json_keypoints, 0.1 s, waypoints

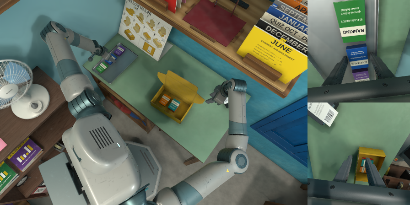R 680 64 255, -11 24 -97, -91 -41 0, 40. L 328 769 21, 32 11 -94, -34 94 0, 68. Base. Camera 166 -136 1369, 18 30 -94, 86 -52 0
{"right": {"points": [693.1, 36.1, 370.4, 707.7, 76.6, 254.5, 653.0, 52.2, 254.6]}, "left": {"points": [289.8, 755.0, 134.1, 313.1, 810.1, 21.2, 343.0, 727.4, 21.2]}, "base": [0.0, 0.0, 0.000]}

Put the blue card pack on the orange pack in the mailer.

{"right": {"points": [693.0, 35.6, 370.8, 707.5, 76.1, 254.9, 652.9, 51.7, 254.9]}, "left": {"points": [290.7, 754.1, 135.0, 320.6, 791.3, 22.3, 337.4, 746.3, 22.2]}}
